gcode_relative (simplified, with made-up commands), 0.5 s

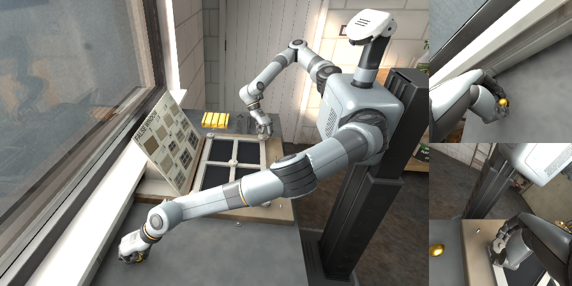R 340 -203 46, -1 1 -100, -71 71 2, 35, tips 17 18 124, 26 69 124, 6 70 125, -14 42 57. L 742 461 -17, 2 0 -100, -97 -26 -2, 18, tips 17 -28 123, 25 -63 125, 6 -61 125, -14 -42 56. Base. Camera 437 861 718, 12 -81 -57, -99 -13 -1

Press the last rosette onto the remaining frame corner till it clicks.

T1 G91 G1 X-0.6 Y-0.3 Z-1.3 A-0.2 B0.2 C0.0 S19.5
T2 G91 G1 X0.0 Y0.0 Z0.0 A0.0 B0.0 C0.0 S2.9
